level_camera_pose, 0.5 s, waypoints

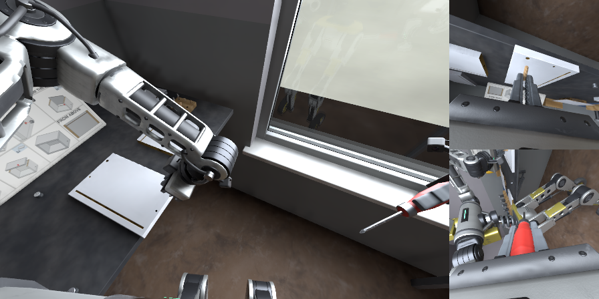R 361 324 134, -88 34 -32, 30 94 17, 27. L -145 406 229, -64 74 20, -30 0 -95, 6. Base. Head 5 50. Camera 1276, 0 77 64, 100 0 0
R590581283412534468530594517027 L464601307436574520470500405006 B500500500 E500500

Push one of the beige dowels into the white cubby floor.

R590581284412534468530594516017 L464606307437575520469499405000
